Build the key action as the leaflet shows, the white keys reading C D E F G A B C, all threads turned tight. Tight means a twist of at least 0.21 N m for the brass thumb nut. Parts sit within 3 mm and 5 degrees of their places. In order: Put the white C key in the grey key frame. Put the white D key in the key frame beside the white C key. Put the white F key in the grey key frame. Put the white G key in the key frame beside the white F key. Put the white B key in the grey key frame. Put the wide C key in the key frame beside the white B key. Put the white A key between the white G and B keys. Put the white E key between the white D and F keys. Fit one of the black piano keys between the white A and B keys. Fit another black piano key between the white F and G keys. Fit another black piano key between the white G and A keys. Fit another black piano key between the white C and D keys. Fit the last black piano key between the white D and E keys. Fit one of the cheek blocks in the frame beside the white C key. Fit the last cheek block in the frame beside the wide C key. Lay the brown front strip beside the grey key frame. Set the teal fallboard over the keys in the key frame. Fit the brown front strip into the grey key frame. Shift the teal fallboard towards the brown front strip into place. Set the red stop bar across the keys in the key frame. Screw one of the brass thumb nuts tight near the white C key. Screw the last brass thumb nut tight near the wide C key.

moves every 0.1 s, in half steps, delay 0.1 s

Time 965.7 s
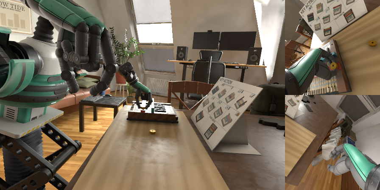C512 R479513323500600500599500487022t515528624i524565625m506565625r490540566l478539559e388510302 L505565497499600501400499494021t515471624i524435625m506436625r490459565l479461559e425509557

L497500500497598500500r500500497l501500497e463498503
L500498500497596500500r500500497
L500498500497596500500r500500497l500500498
L500498500497600500500r500500497l500500498
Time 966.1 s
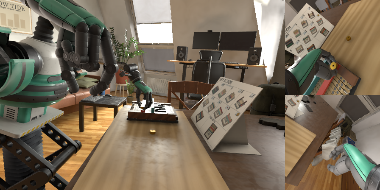C512 R479513323500600500599500487022t515528624i524565625m506565625r490540566l478539559e388510302 L505565497499600501418498558020t515470624i524435625m506436625r490460561l479461555e417508557

L500498500497602500500
L500498500499608498500r500499497l500499498
L498498501500616500500
L500498500500620500500
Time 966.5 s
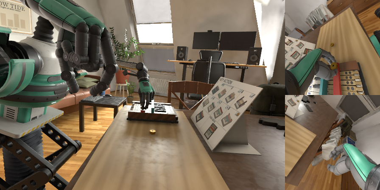C512 R479513323500600500599500487022t515528624i524565625m506565625r490540566l478539559e388510302 L505565497500600501477499597020t515470624i524435625m506436625r491459558l479460553e426509556

L500498500498620501500r499499499l500499499
L500498500500620500500
L500498500501620502500e595504451
L500498500501618502500r500499499l500499499
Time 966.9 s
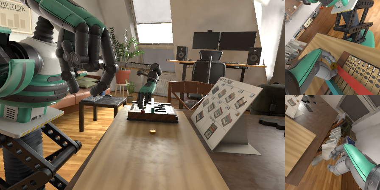C512 R479513323500600500599500487022t515528624i524565625m506565625r490540566l478539559e388510302 L506565497500600500556500583020t515470624i524435625m506436625r490458557l478459552e446512550

L498498501501618502500
L498498501501604502500
L498498501501584502500e536496468
L498498501501552502500
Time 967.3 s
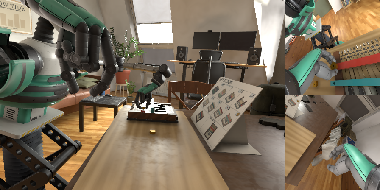C512 R479513323500600500599500487022t515528624i524565625m506565625r490540566l478539559e388511302 L506565496499600500598500521020t515470624i524435625m506436625r490458556l478458551e461512540

hold
L498498501502504499500
hold
hold
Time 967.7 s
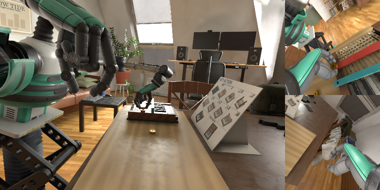C512 R479513323500600500599500487022t515528624i524565625m506565625r490540566l478539559e388510302 L505565496500600501600500505020t515471624i524435625m506436625r490457556l478458551e463512538

L500498503500494500500t501494499i499504499m500503499
L500498503500488500500t500499500i500501500m500501500
L498496504499472498500t500501500i500499500m500499500
L498496504499452498500t500501500i500498500m500498500
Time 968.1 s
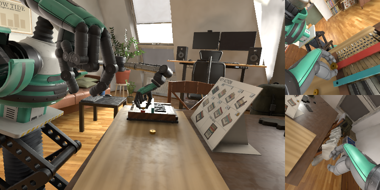C512 R479513323500600500599500487022t515528624i524565625m506565625r490540566l478539559e388510302 L505565496499600501600500509022t515472624i524435626m506435625r490457556l478458551e463512538

L498498504499426498500t501501500i500498500m500498500
L500500503499404498500t501502500i500497500m500498500
L498498501499388498500i500497500m500498500
L498498501498380501500m500499499
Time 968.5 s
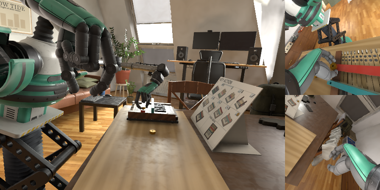C512 R479513323500600500599500487022t515528624i524565625m506565625r490540566l478539559e388510302 L505565497500600501581499558027t515474624i524432626m506431626r490457556l478458551e457512543

L498498501497378500500
L497500500497378500500
L497498500499378498500
L497498500499378498500
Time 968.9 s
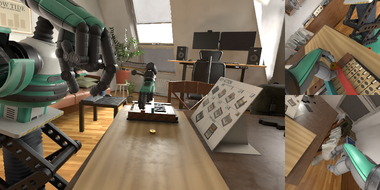C512 R479513323500600500599500487022t515528624i524565625m506565625r490540566l478539559e388510302 L505565497500600501512499599029t515475624i524430626m506431625r490457556l478458551e439511553

L499496498499382498500e405488522
L499498496496386498500
L499498496496394498500
L500496497499402498500e460492503
